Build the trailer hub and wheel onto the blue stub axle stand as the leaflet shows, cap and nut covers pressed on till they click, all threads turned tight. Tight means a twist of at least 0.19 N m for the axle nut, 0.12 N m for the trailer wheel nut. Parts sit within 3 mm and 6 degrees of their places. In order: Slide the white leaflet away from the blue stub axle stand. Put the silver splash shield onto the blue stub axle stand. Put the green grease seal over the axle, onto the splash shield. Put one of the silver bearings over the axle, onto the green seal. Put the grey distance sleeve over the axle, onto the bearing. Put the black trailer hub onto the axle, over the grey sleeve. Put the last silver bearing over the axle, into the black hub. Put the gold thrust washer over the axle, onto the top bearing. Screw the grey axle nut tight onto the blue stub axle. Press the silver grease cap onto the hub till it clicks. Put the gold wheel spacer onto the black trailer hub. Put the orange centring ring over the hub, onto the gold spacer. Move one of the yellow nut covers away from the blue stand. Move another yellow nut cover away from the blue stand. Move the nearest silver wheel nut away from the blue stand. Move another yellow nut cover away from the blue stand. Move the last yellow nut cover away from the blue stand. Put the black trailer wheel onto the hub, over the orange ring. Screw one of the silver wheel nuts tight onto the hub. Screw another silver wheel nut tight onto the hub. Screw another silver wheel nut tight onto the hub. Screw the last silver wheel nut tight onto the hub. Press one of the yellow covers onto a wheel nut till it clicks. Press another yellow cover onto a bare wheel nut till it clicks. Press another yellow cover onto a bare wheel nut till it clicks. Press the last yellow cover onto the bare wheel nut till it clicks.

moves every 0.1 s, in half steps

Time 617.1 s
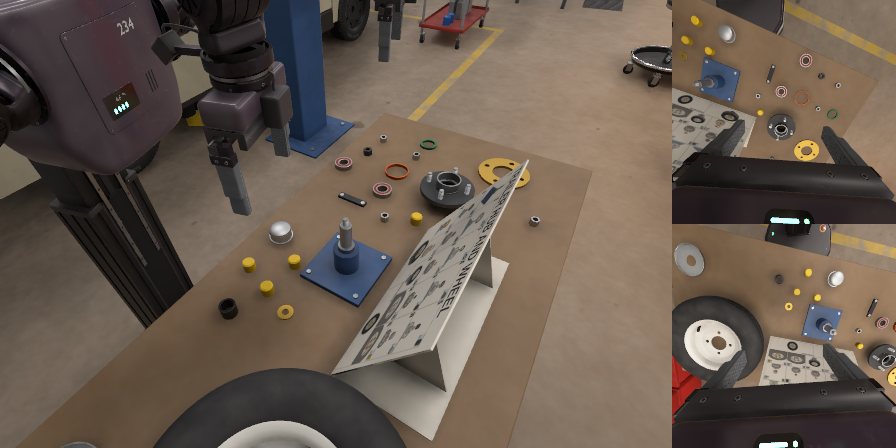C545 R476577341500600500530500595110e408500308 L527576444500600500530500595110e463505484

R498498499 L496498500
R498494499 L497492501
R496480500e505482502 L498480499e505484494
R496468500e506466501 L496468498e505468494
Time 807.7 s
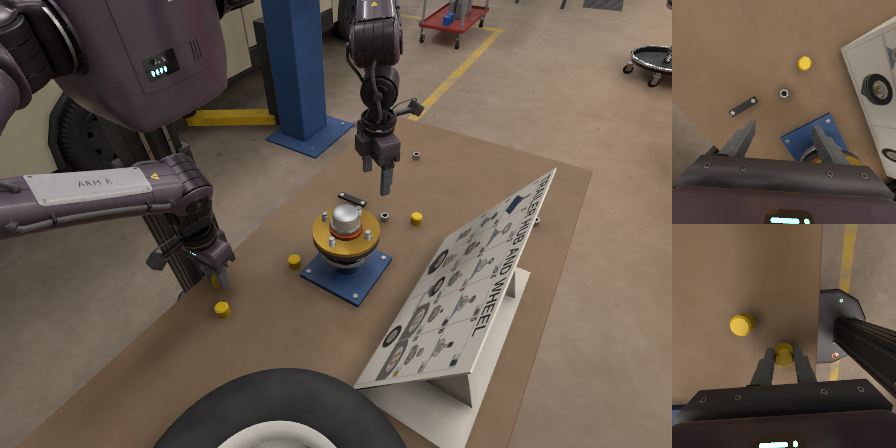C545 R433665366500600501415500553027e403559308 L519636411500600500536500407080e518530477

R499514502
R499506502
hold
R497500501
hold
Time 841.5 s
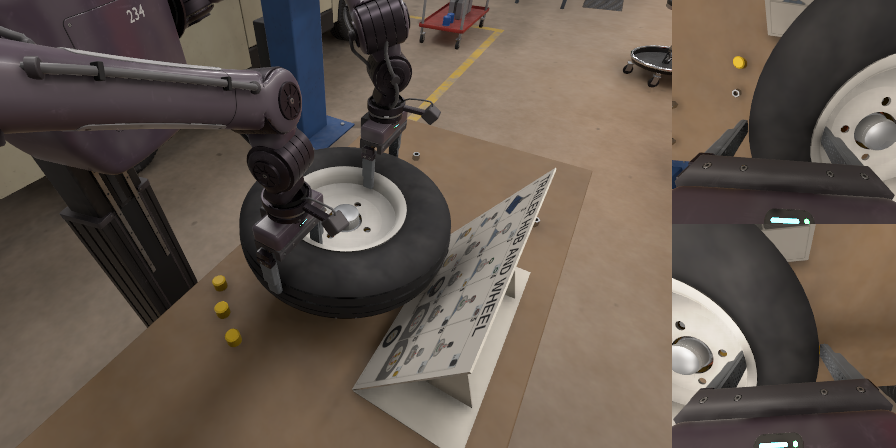C545 R481626345498600501445500416102e439521294 L522626407499600499446499416102e493525470

L495484502
hold
hold
hold
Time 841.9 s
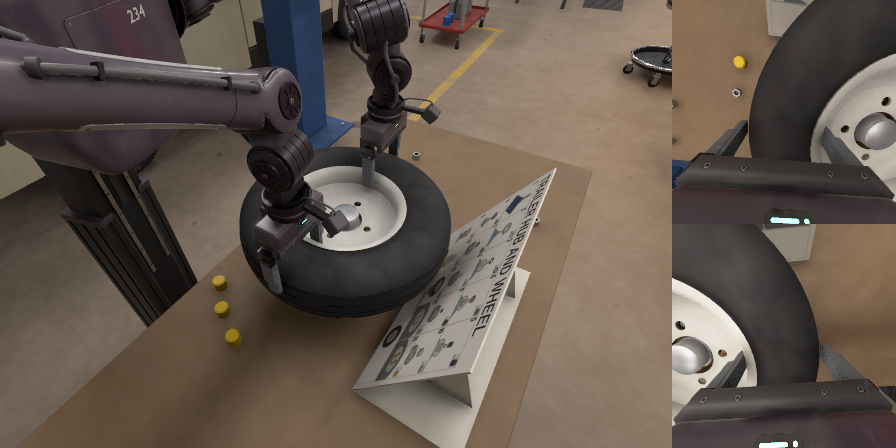C545 R481626345498600501446500416102e439521294 L522626408499600500446499416102e493525470

hold
R497490501501500498500 L500488500
R499494502 L502492501
R500498500 L500498500
R496502500 L496502500
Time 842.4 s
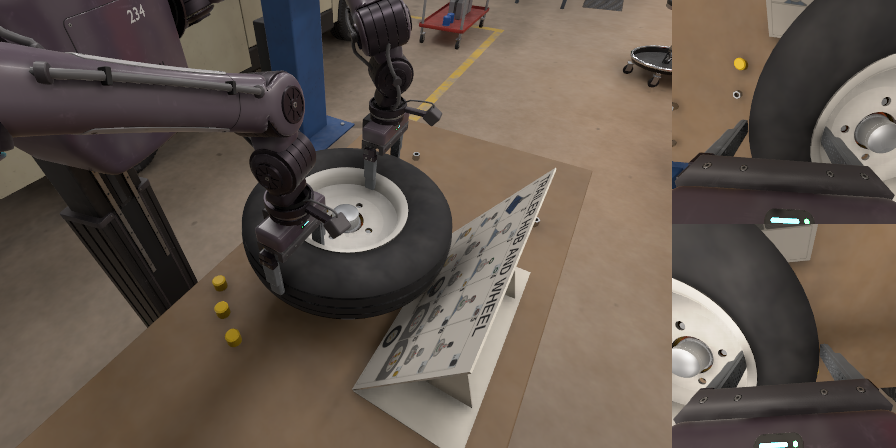C545 R482628345499600501445500416102e440522294 L523628408499600500446499416102e494526469

R494506499 L495506502e509526495
R496512500 L496512500e510528493
R498506499 L498506499499500502500e507516490
R498496499 L498494499e503506493
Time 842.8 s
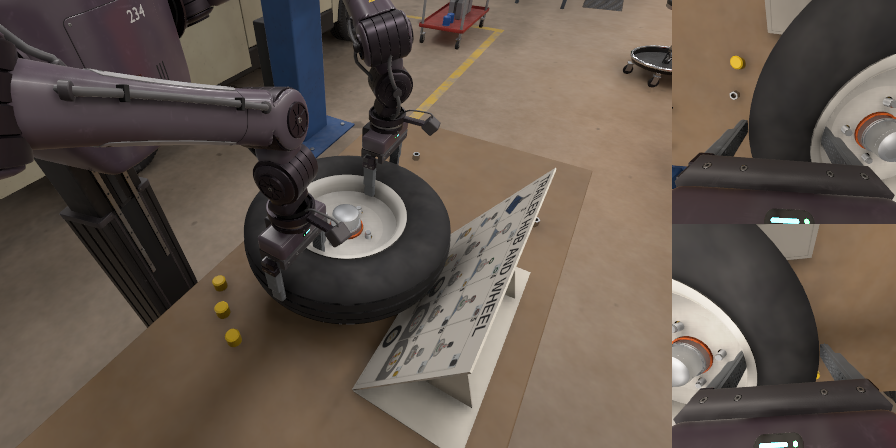C545 R482632345498600501445500416102e442524295 L523632408498600500446499416102e495530469

Le502502495
hold
hold
R496500500500500500510 L496498498498500499510
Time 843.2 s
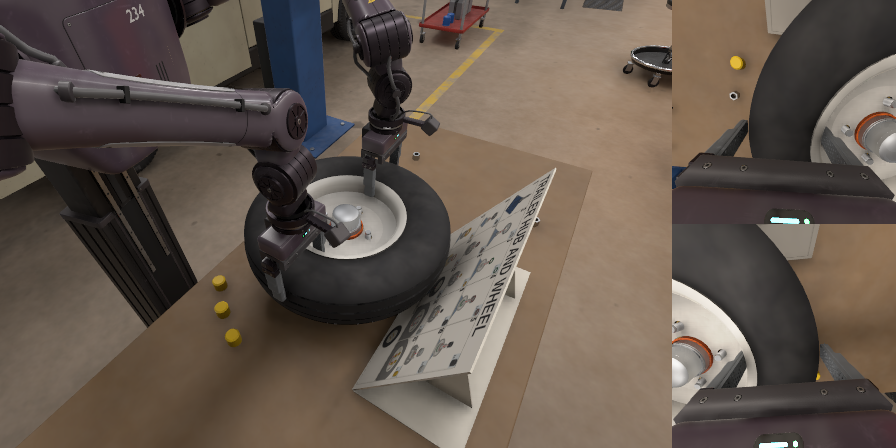C545 R482632345499600501445500416102e442525295 L522632408499600500446499416102e495530469

hold
hold
R496498498502500501500
hold
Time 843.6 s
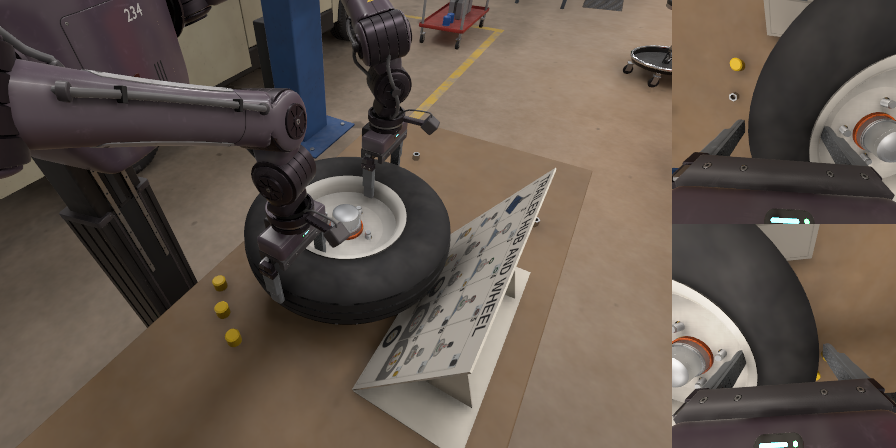C545 R482632345499600501445500416110e442525295 L523632407500600499446499416110e495530470

hold
L497500503
hold
hold
R497498501
